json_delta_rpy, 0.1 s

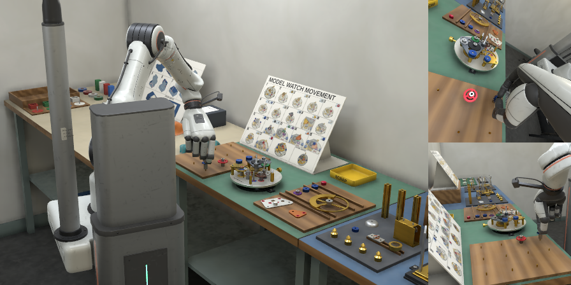R 372 -398 42, 5 -1 -100, -99 9 -5, 0, tips 24 52 155, 26 78 157, 10 64 89, -14 61 79, -31 60 72. Base. Camera -1591 372 872, 87 -36 -34, -38 -92 0

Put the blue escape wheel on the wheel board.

{"arm": {"position": {"x": 0.0, "y": -0.1, "z": -1.4}}}
